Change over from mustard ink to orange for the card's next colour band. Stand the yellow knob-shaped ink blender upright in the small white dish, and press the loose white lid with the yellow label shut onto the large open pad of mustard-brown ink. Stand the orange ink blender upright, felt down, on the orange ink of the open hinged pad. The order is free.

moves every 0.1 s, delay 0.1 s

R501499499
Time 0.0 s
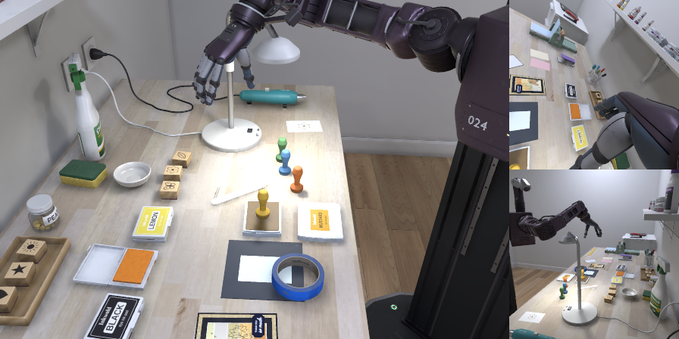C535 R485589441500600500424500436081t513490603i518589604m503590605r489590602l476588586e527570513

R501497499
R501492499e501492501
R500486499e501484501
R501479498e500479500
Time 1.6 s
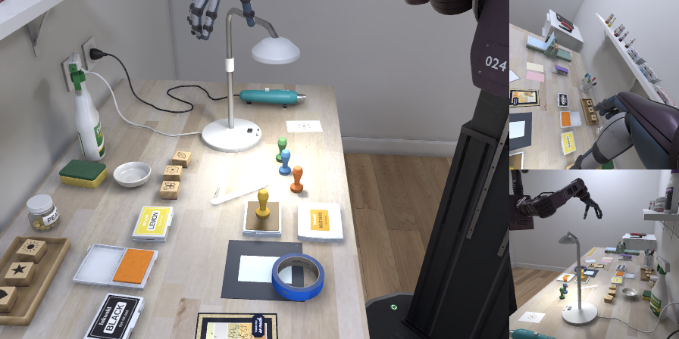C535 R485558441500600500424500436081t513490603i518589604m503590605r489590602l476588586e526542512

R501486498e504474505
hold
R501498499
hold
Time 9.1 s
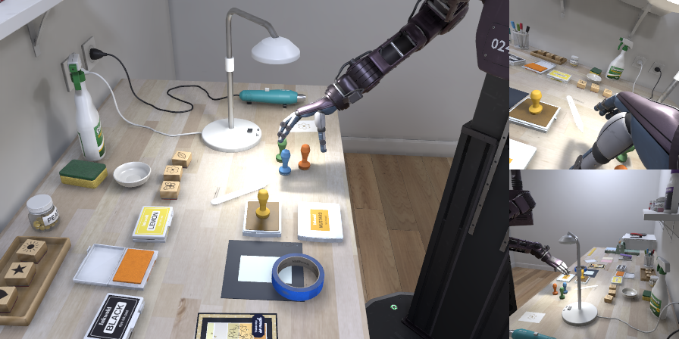C535 R524638476480591465404489525081t513490603i518589604m503590605r489590602l476588586e603574525

R503501504500506500500t500512501i500488501m500488500r500488500l500491504e490490508
R505502509499510500500i500487501m500488500r500488500l500491504e509500498
R507502512499514500500t500512500i500489500m500488500r500488500l501492503e521506491
R507502514499515500500t500512500i500489500m500488500r500488500l501489502
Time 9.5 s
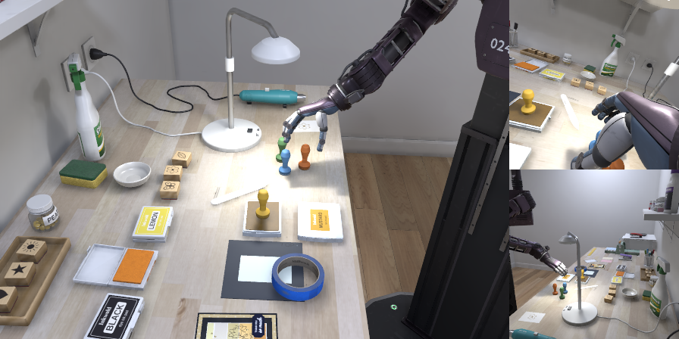C535 R526639481475591467409489540057t513504604i518573606m503574605r490574602l477577591e604572525

R507502514500516500500t500512500i500489500m500488500r500488500
R507503515500516500500t500508500i500498500m500498500r500495500
R507503515499516500500t501523496i500490499m500495499r500496500l500496500
R507503514499515500500t500505499i500496499m500498499
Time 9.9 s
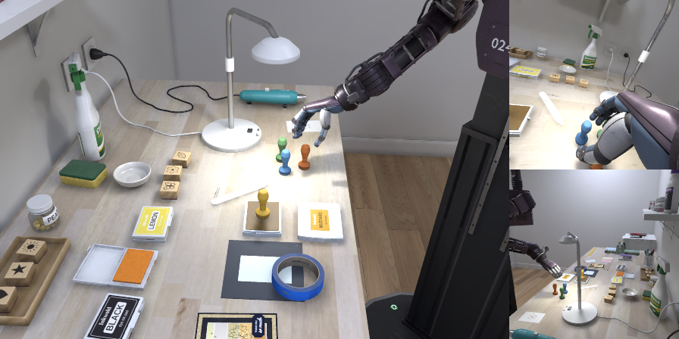C535 R528640487468591472420490559031t513522603i518563605m503566605r490566602l477568592e613576519

R507503514499515500500t502519495i500486497m500491498
R507503514500516500500t499491501i500502500m500499500e514507488
R507503514500516500500t499491502m500500501e509505492
R507502513500514500500e508504492
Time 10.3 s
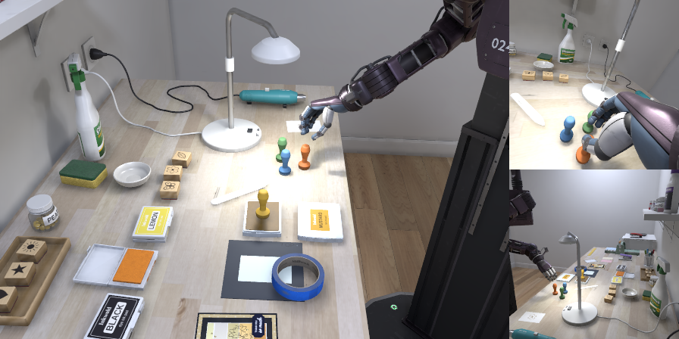C535 R531641494463590479434490575032t512518604i518562605m503563605r490565602l477567592e618578515

R506502511500512500500t500494501e508504492
R504502508500509501500
R502501504500505500500
R500500501500502500500
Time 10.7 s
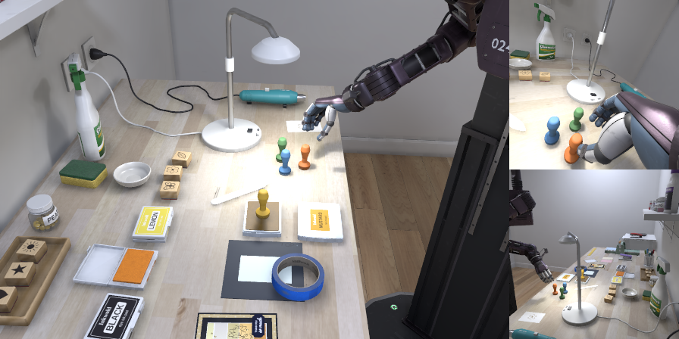C535 R533642497461590483442491581037t513515605i518563605m503564605r490565602l477567592e621580512

R500500499
hold
Ri500501500m500501500
R498504498
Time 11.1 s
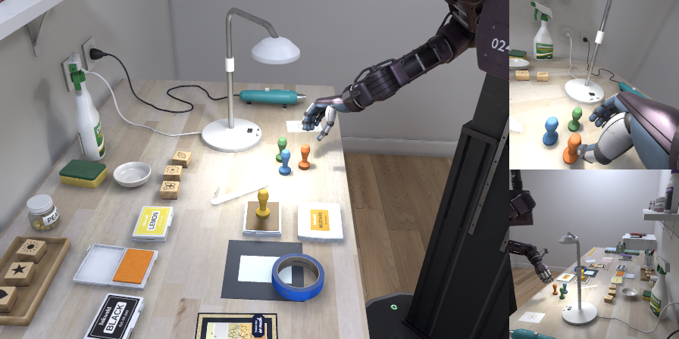C535 R533642497460590483443490581037t513514605i518564605m503564605r490565602l477567592e621580511

R494512497
R491519495
R490522494
R492520495
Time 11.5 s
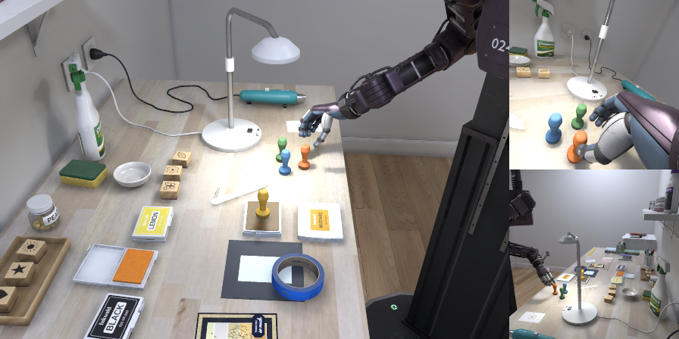C535 R530649496460590483443490581037t513515604i518564605m503565605r490565602l477567592e618585509

R494516496500501500500e491511496
R496510497e493506499
Re496502500
hold
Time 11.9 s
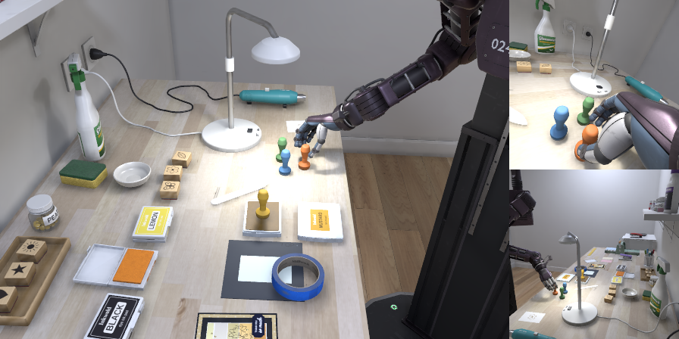C535 R528653495460590483443490582037t513515604i518564605m503565605r490565602l477567592e616589507

hold
Rt500501500m500499500r500499500l500499500
Rt500512500i500489500m500488500r500488500l500488500
hold
Ri500489500m500492500r500494500l500490500
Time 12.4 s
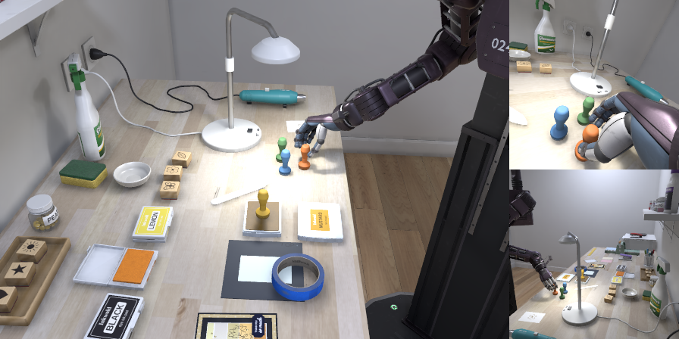C535 R528653495460590483443491582022t513522605i518557605m503556606r489556603l477558592e616588507

Rt500504499i500499500m500499499r500496500
Rt501507498i500499499m500499499l500498500
hold
Rt500507498i500496499m500496499r500496500l500497500
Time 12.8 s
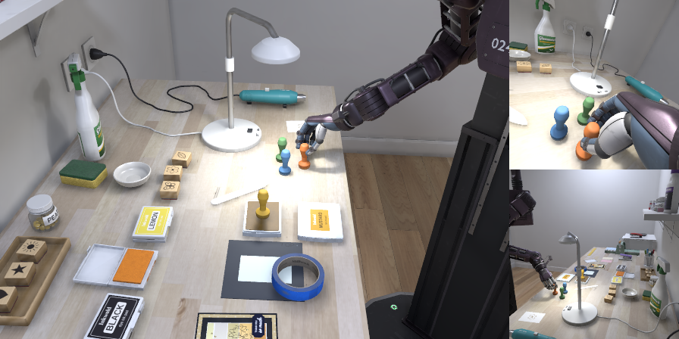C535 R528653495460590483443491582018t513525604i518556605m503556605r489552603l477553592e616588507

Ri500495499
hold
hold
R502488497
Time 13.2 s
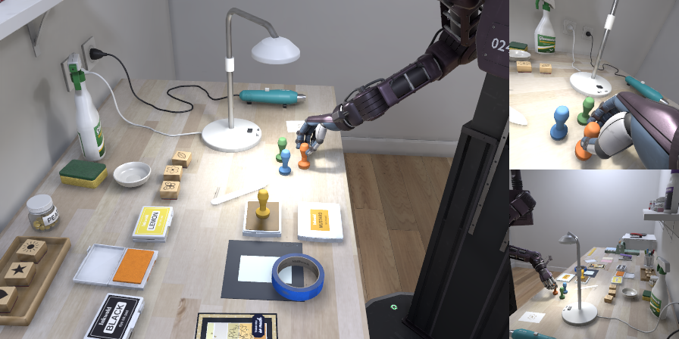C535 R528653495460590483443491582018t513525604i518555605m503555605r490549603l477551592e616588507

R503476494
R504461489
R502454484500499500500e502488510
R490459475501497502500e490500506
